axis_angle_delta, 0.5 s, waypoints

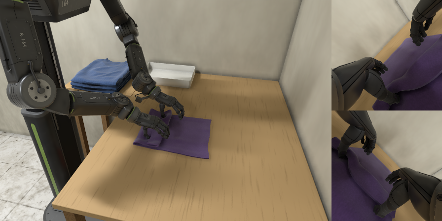R 410 -58 27, 30 3 -95, 94 13 31, 67, tips 13 -1 103, 18 78 105, 3 79 106, -11 79 102, -23 79 90. L 441 75 28, 30 -3 -95, -94 15 -30, 67, tips 12 1 104, 18 -79 106, 3 -79 106, -10 -79 102, -23 -79 90. Base. Camera 610 -766 612, -19 82 -54, 97 23 0

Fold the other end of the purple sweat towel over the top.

right position: -1.3 0.0 -0.2; rotation: 0.11 -0.99 -0.13 0.2; gripper: 7.4; thumb: 0.0 -0.7 -0.1; index: 0.0 0.0 0.0; middle: 0.0 0.0 0.0; ring: 0.0 0.0 0.0; little: 0.0 0.1 -0.1
left position: -0.9 0.0 -0.3; rotation: -0.08 -1.00 0.04 0.2; gripper: 7.2; thumb: 0.2 0.5 -0.1; index: 0.0 0.0 0.0; middle: 0.0 0.0 0.0; ring: 0.0 0.0 0.0; little: 0.0 -0.1 -0.1
base: 0.0 0.0 0.0
